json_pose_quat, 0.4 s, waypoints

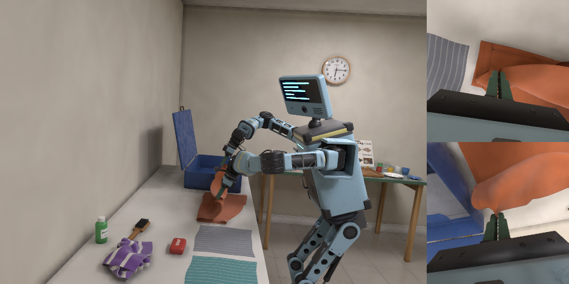R 575 -194 229, 43 0 -90, 0 100 0, 4. L 577 134 123, 42 0 -91, 1 -100 1, 4. Base. Camera 529 1685 662, 6 -99 -16, -100 -7 6
{"right": {"position": [0.575, -0.194, 0.229], "rotation": [0.219, -0.001, 0.976, -0.002], "gripper": 0.004}, "left": {"position": [0.577, 0.134, 0.123], "rotation": [0.002, 0.976, 0.006, 0.217], "gripper": 0.004}, "base": [0.000, 0.000, 0.000]}

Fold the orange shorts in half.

{"right": {"position": [0.550, -0.193, 0.202], "rotation": [0.245, -0.001, 0.970, -0.003], "gripper": 0.006}, "left": {"position": [0.565, 0.134, 0.112], "rotation": [0.002, 0.970, 0.005, 0.244], "gripper": 0.000}}
